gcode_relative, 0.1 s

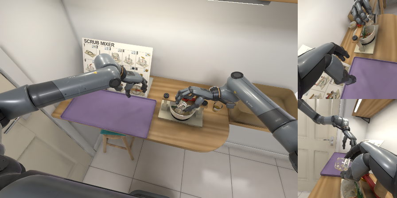R 534 -61 161, -41 61 -68, 31 79 52, 39, tips 16 18 124, 26 73 125, 6 74 124, -13 42 57. L 561 166 170, -2 0 -100, -68 73 1, 62, tips 16 -7 123, 27 -86 125, 6 -86 125, -13 -40 66. Base. Head 11 53. Camera 123 15 717, 59 12 -80, 20 -98 0

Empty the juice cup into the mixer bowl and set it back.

T1 G91 G1 X0.9 Y-0.5 Z2.5 A0.5 B1.7 C0.0 S24.1
T2 G91 G1 X0.0 Y0.0 Z0.0 A0.0 B0.0 C0.0 S62.4
